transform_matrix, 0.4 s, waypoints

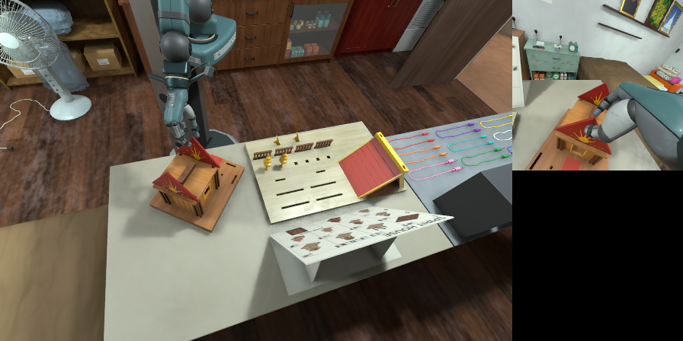R 293 -478 1063, 39 -5 -92, -8 -100 2, 11, tips 15 28 125, 15 66 125, 7 43 70. Base. Camera 591 -836 1588, -14 53 -84, 93 37 8
matrix: 0.917 -0.077 0.392 0.293 -0.062 -0.997 -0.051 -0.478 0.394 0.022 -0.919 1.063; gripper: 0.011; thumb: 0.015 0.028 0.125; index: 0.015 0.066 0.125; middle: 0.007 0.043 0.070
base: 0.000 0.000 0.000

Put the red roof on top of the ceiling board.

matrix: 0.934 0.050 0.354 0.323 0.068 -0.997 -0.041 -0.463 0.351 0.062 -0.934 1.084; middle: 0.006 0.043 0.074
